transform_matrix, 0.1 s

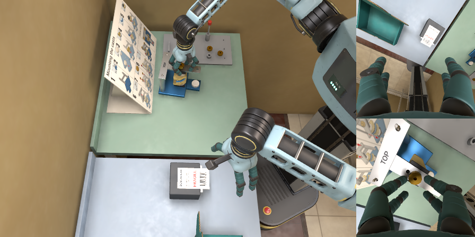R 404 -474 146, 0 0 -100, -100 1 0, 31, tips 18 -24 131, 19 24 131, -19 24 131, -19 -24 131. L 519 32 386, 0 0 -100, 0 -100 0, 112, tips 19 66 131, 19 -66 131, -19 -66 131, -19 66 131. Camera 774 197 1139, -22 -42 -88, -90 43 2
right matrix: -0.011 -1.000 0.001 0.404 -1.000 0.011 -0.001 -0.474 0.001 -0.001 -1.000 0.146; gripper: 0.031; thumb: 0.018 -0.024 0.131; index: 0.019 0.024 0.131; middle: -0.019 0.024 0.131; ring: -0.019 -0.024 0.131
left matrix: 1.000 0.000 -0.002 0.519 0.000 -1.000 0.002 0.032 -0.002 -0.002 -1.000 0.386; gripper: 0.112; thumb: 0.019 0.066 0.131; index: 0.019 -0.066 0.131; middle: -0.019 -0.066 0.131; ring: -0.019 0.066 0.131

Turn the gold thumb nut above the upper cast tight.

right matrix: 0.550 -0.835 0.001 0.394 -0.835 -0.550 0.001 -0.478 0.000 -0.002 -1.000 0.146; middle: -0.019 0.023 0.131
left matrix: 1.000 0.001 -0.002 0.519 0.001 -1.000 0.001 0.032 -0.002 -0.001 -1.000 0.386
